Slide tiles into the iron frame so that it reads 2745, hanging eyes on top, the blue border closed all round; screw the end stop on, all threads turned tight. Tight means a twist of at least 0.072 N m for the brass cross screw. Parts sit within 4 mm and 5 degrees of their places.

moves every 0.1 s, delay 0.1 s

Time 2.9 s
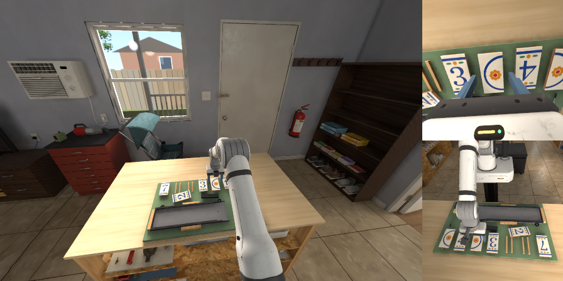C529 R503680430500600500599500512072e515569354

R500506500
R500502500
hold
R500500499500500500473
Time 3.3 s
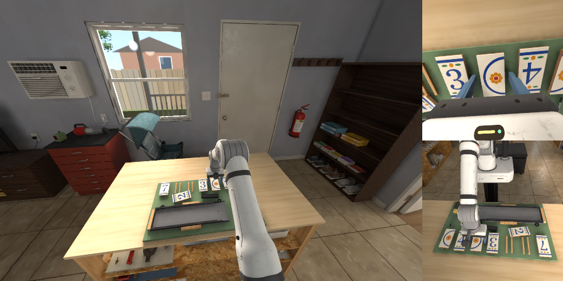C529 R502683429500600500599500512072e515570355

hold
hold
R500500500
hold
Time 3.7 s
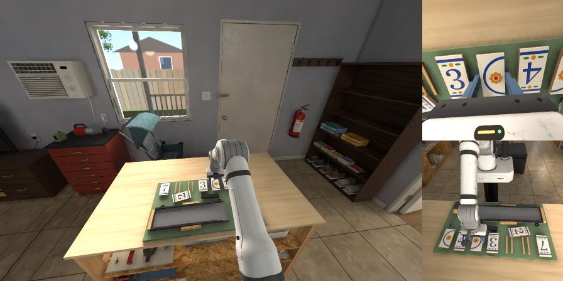C529 R502683429500600500599500512055e515570355

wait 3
R500493500
R500485499
R502473493
R504468484501500500500
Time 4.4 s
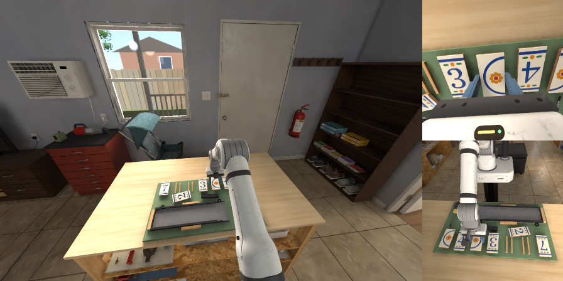C529 R502680429500600500599500512054e515569354

R508473466502500500500
R512484450503500500500
R514494439503500501500
R515498436503500501500
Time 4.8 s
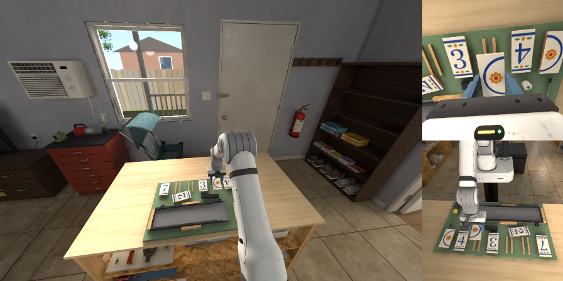C529 R506671414500600504599500512054e518551339

R514500436503500501500
R514502439503500500500
R512507448502500500500
R510513459501500500500
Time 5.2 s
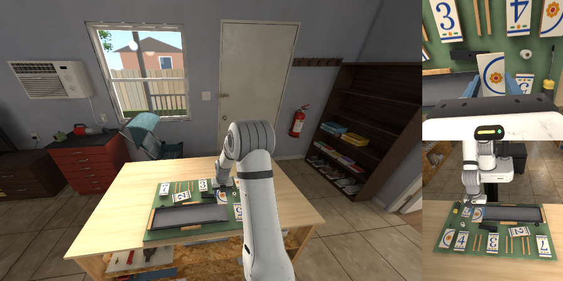C529 R512671390499600509599500512054e521540326

R505517476
R502517490
R500511499
hold
